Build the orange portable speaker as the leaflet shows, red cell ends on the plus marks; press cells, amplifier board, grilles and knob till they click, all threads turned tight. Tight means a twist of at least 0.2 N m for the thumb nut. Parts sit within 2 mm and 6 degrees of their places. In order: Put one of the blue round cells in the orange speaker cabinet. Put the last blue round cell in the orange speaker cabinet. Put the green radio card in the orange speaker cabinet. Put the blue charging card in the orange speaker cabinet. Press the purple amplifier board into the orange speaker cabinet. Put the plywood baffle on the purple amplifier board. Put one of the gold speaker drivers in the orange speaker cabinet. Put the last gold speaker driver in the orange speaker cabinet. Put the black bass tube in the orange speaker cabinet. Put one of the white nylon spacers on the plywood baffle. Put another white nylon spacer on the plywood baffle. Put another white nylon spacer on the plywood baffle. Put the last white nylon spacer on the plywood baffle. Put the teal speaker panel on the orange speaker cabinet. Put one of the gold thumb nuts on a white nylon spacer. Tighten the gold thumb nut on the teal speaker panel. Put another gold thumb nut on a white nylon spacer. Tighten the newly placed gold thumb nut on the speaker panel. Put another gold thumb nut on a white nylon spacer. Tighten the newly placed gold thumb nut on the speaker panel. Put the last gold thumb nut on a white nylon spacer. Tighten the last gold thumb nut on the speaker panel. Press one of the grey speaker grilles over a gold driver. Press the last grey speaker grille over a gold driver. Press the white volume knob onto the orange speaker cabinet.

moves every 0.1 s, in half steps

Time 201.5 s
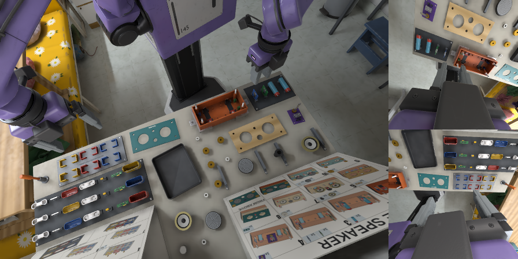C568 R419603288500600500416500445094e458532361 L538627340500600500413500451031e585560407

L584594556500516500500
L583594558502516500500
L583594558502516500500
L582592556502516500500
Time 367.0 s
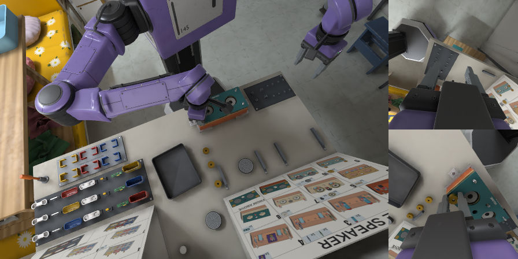C568 R490654319500600500525500597023e407596307 L579639354500600500559500419063e600569434

R500500500500634500500
R500500500500656500500e498476502
R500500500500662500500
R500502500500664500500e498476502
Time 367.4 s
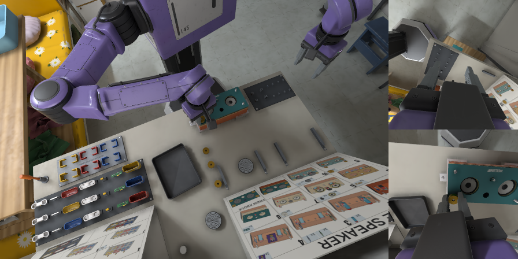C568 R490654319500600500588500548023e407593307 L579639354500600500559500419063e600569434

R500502500500666500500
R500502500500668500500e500476502
R500502500500668500500
R500502500500666500500e502478502
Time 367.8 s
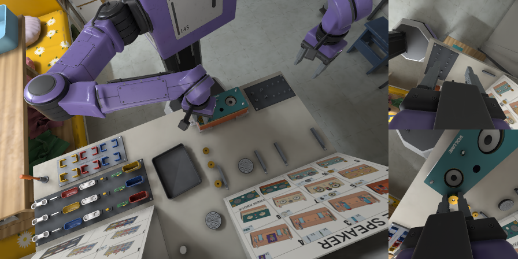C568 R490654319500600500592500461023e408589308 L579639354500600500559500419063e600569434

R500502500500666500500
R500502500500666500500e503476503
R500502500500668500500
R500502500500668500500e501472504
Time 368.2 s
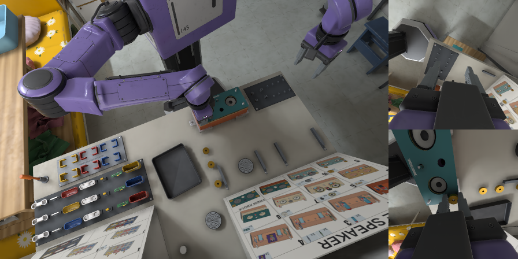C568 R490654319500600500527500404023e408585308 L579639354500600500559500419063e600569434

R500502500500668500500
R500502500500666500500e505472505
R500502500500666500500
R500500500500666500500e507472506
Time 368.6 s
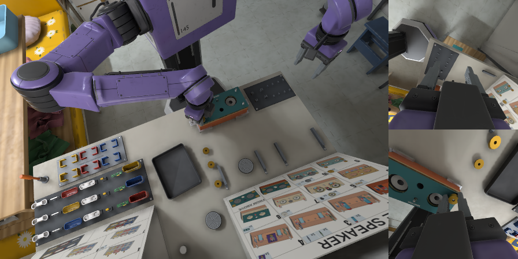C568 R490654319500600500442500419023e409580309 L579639354500600500559500419063e600569434

R500502500500668500500
R500502500500668500500
R500502500500668500500e510460510
R500502500500666500500
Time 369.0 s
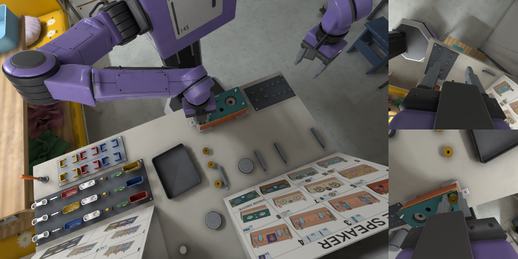C568 R490654319500600500400500495023e411574311 L579639354500600500559500419063e600569434

R500502500500666500500e511460513
R500502500500658500500
R500502500500618500500
hold
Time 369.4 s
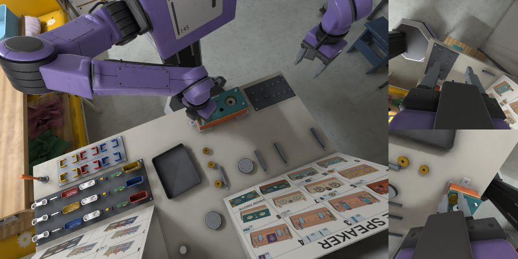C568 R490654319500600500425500566023e413567313 L579639354500600500559500419063e600569434

R500500500500530500500
hold
hold
hold
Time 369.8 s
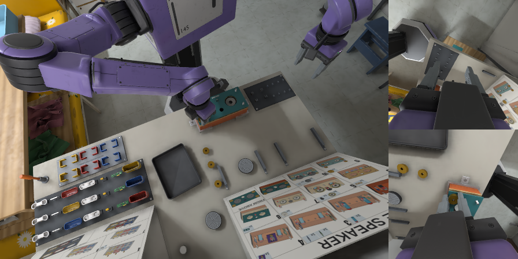C568 R490654319500600500431500572023e413566313 L579639354500600500559500419063e600569434

R500500500500452500510
R500500500500404500500
R500500500500366500500e487536487
R500500500500350500500
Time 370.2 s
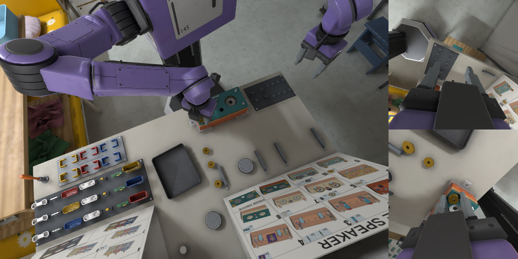C568 R490654319500600500405500532033e413568312 L579639354500600500559500419063e600569434

R500502500500344500500e485546484
R500500500500342500500
R500500500500342500500e486542489
R498500500500342500500
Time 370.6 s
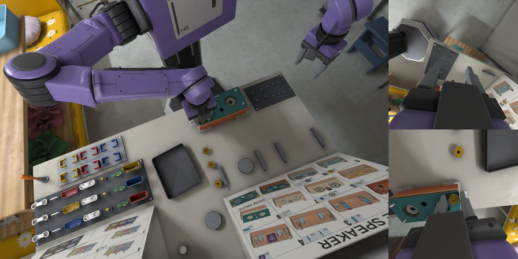C568 R490654319500600500413500450033e410575310 L579639354500600500559500419063e600569434

R498500500500342500500e490538491
R500500500500342500500
R500500500500342500500e494534492
R500502500500340500500
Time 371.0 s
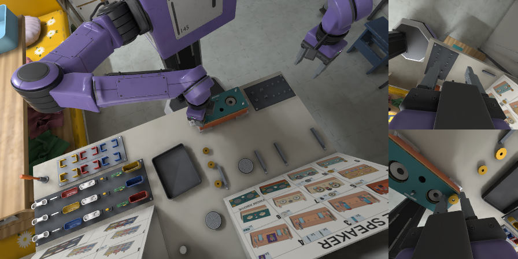C568 R490654319500600500481500402033e409580309 L579639354500600500559500419063e600569434

R500502500500340500500e493532494
R500500500500340500500
R500500500500342500500e495530495
R500500500500342500500
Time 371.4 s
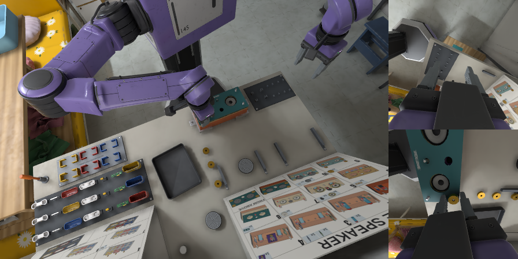C568 R490654319500600501562500421033e408585308 L579639354500600500559500419063e600569434

R500500500498342500500e499534496
R500500500498342500500
R500500500500342500500
R500500500500340500500
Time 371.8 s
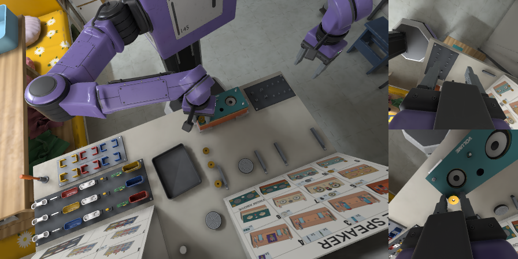C568 R490654319500600500600500495033e408589308 L579639354500600500559500419063e600569434

R500500500500340500500e498526498
R500500500500348500500
R500500500500388500500
R498500500500444500467
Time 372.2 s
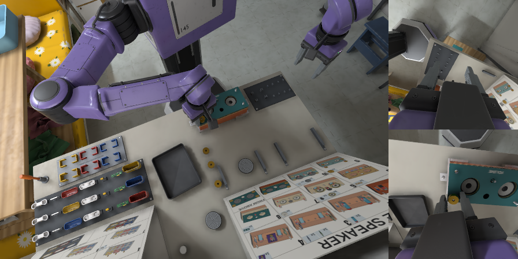C568 R490654319500600500577500564033e408593307 L579639354500600500559500419063e600569434

R500500500500522500500
R500500500500588500500e496488501
R500500500500634500500
R500500500500656500500e500482502
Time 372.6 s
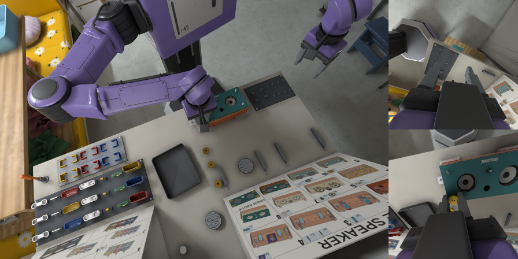C568 R490654319500600500596500526022e408591307 L579639354500600500559500419063e600569434

R500500500500664500500
R500500500500666500500
R500500500500666500500e503474503
R500500500500666500500
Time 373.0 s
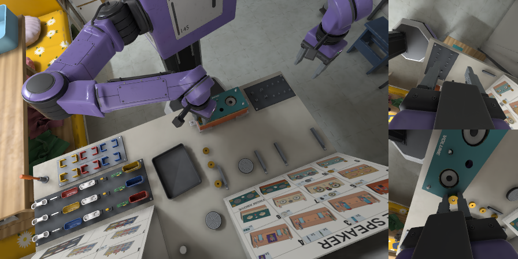C568 R490654319500600500581500441022e408587308 L579639354500600500559500419063e600569434

R500500500500666500500e505476503
R500500500500662500500
R500500500500642500500
R500500500500616500500
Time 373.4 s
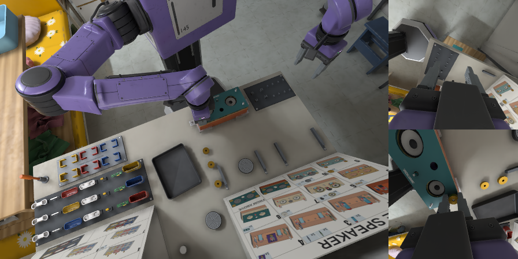C568 R490654319500600500511500401022e408583309 L579639354500600500559500419063e600569434

R500500500500594500500e503484503
R500500500500584500500
R500500500500580500500
R500500500500578500500
